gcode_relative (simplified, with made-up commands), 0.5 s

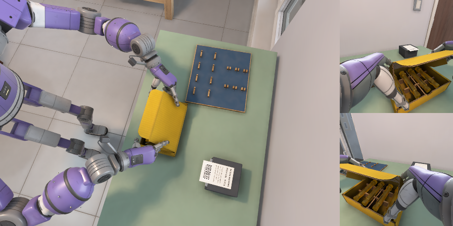R 582 -80 99, 9 58 -81, 99 4 14, 72, tips 15 -12 123, 17 106 124, 6 44 75, -10 40 66. L 597 95 96, -1 -59 -81, -97 20 -14, 73, tips 15 12 123, 17 -107 123, 6 -44 75, -10 -40 66. Base. Camera 698 -223 912, -8 31 -95, 99 17 -3

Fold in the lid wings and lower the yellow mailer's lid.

T1 G91 G1 X-0.1 Y-0.5 Z-0.2 A-0.1 B0.4 C0.3 S70.3
T1 M100 (index) -0.9 0.3 0.2
T1 M100 (middle) 0.0 -1.1 -1.2
T2 G91 G1 X-0.5 Y-0.4 Z0.2 A0.2 B0.4 C-0.5 S69.3
T2 M100 (index) -1.5 4.4 0.9
T2 M100 (middle) -0.1 0.0 -1.1
